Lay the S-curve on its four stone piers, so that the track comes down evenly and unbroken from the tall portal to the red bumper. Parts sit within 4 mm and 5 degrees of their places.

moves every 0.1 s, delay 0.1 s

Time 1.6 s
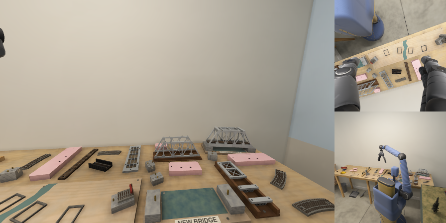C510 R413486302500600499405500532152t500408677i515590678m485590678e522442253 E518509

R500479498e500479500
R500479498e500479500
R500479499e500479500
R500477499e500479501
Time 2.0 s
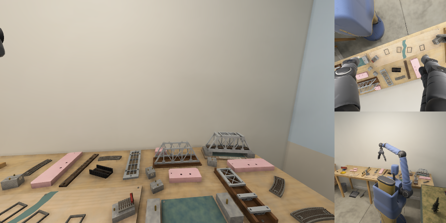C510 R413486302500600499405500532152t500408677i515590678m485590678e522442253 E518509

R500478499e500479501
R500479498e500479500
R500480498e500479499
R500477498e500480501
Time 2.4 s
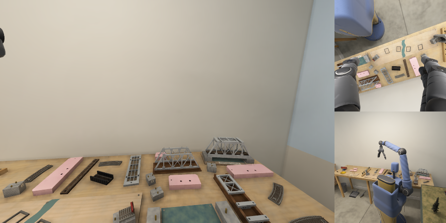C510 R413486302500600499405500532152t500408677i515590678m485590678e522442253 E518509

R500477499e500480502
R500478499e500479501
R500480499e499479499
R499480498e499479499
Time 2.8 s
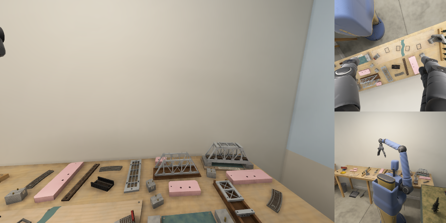C510 R413486302500600499405500532152t500408677i515590678m485590678e522442253 E518509

R499478498e500479501
R500477499e500479501
R501477499e501479501
R500479498e500479500
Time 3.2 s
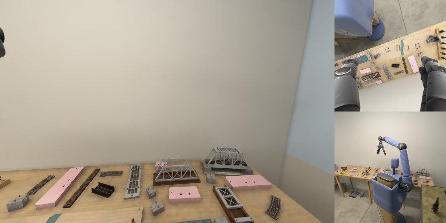C510 R413486302500600499405500532152t500408677i515590678m485590678e522442253 E518509

R500478498e500479500
R500477498e500479501
R500477499e500479501
R500478499e500479501
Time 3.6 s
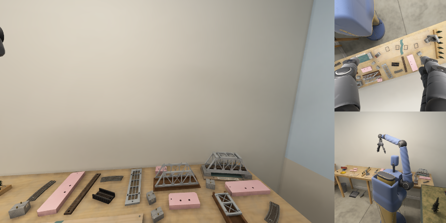C510 R413485302500600499405500532152t500408677i515590678m485590678e522442253 E518509

R500479498e499479500
R499478498e500479500
R499479498e499479500
R500478499e500479501
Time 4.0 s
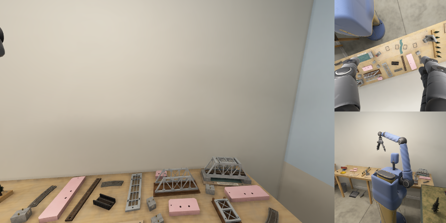C510 R413486302500600499405500532152t500408677i515590678m485590678e522442253 E518509

R500478499e500479501
R500478499e500479501
R500478498e500479501
R500478498e500479500
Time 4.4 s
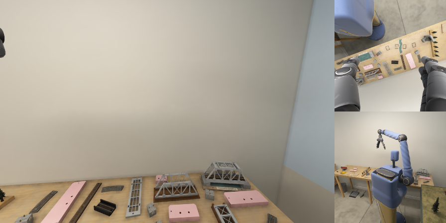C510 R413486302500600499405500532152t500408677i515590678m485590678e522442253 E518509

R500480498e500479499
R500483498e499479497
R500487498e498482496
R500491499e499488498
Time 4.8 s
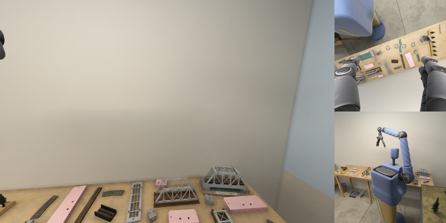C510 R413487302500600499405500532152t500408677i515590678m485590678e522441252 E518509

R500494499e500495501
hold
hold
hold
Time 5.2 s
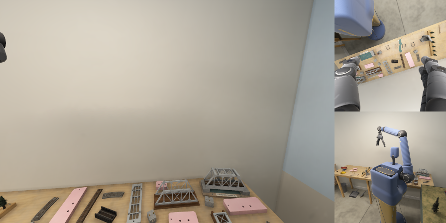C510 R413488302500600499405500532152t500408677i515590678m485590678e522440252 E518509

hold
R500497498
R500494498e500495501
R500489498e500489500
R500484498e499484500
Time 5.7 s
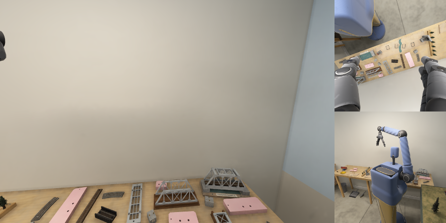C510 R413487302500600499405500532152t500408677i515590678m485590678e522440252 E518509

R500480498e500481501
R499475499e501480503
R499473499e502481505
R500475499e501481504
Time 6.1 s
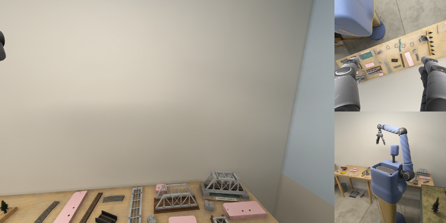C510 R413487302500600499405500532152t500408677i515590678m485590678e522440252 E518509

R500478498e500480501
R500479498e500479500
R500478497e500479501
R500477498e500479501
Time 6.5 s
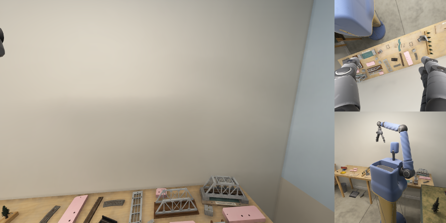C510 R413486302500600499405500532152t500408677i515590678m485590678e522440253 E518509

R500479499e500479500
R500478499e500480501
R500479498e500480501
R500480498e500480500
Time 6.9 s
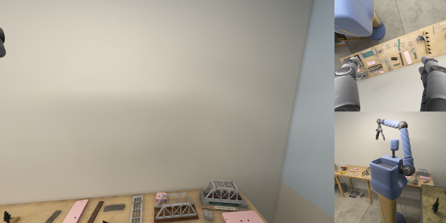C510 R413486302500600499405500532152t500408677i515590678m485590678e522440253 E518509

R500479498e500480501
R500479498e500480501
R500479498e500480501
R499478498e500480501
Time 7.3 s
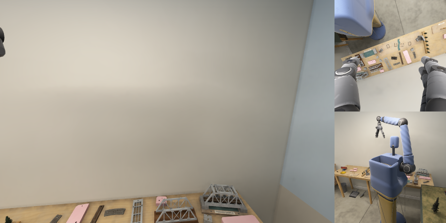C510 R413486302500600499405500532152t500408677i515590678m485590678e522441253 E518509

R499478498e500480501
R500480498e500479500
R500479498e500479500
R500478498e500479500
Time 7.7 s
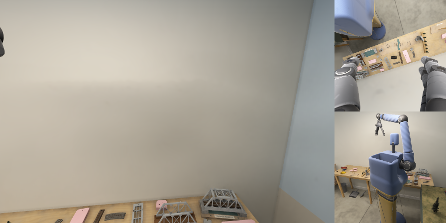C510 R413486302500600499405500532152t500408677i515590678m485590678e522441253 E518509

R500478498e500479501
R500479498e500479500
R500482498e499479498
R500486498e498481496
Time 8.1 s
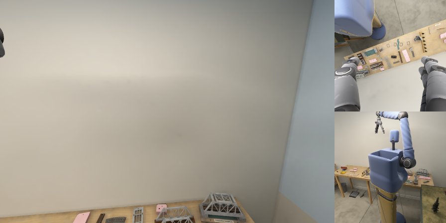C510 R413486302500600499405500532152t500408677i515590678m485590678e522440253 E518509

R500491498e499488498
hold
R500499499
hold
